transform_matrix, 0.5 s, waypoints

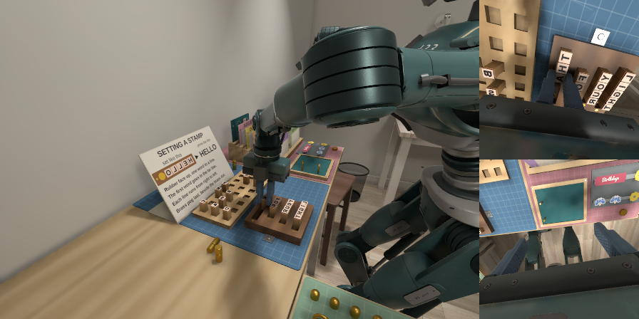R 331 -118 232, 0 0 -100, 0 -100 0, 110. L 421 209 41, 0 0 -100, -100 9 0, 15. Base. Camera 281 717 387, 35 -84 -40, -92 -38 -1
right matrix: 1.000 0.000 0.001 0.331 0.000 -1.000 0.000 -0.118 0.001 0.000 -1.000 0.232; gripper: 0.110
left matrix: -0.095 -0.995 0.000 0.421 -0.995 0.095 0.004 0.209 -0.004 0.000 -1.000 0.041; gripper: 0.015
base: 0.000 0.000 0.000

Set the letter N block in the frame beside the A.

right matrix: 1.000 0.000 0.000 0.331 0.000 -1.000 0.000 -0.118 0.000 0.000 -1.000 0.231
left matrix: -0.095 -0.995 0.003 0.421 -0.995 0.095 -0.004 0.209 0.004 -0.003 -1.000 0.042; gripper: 0.030
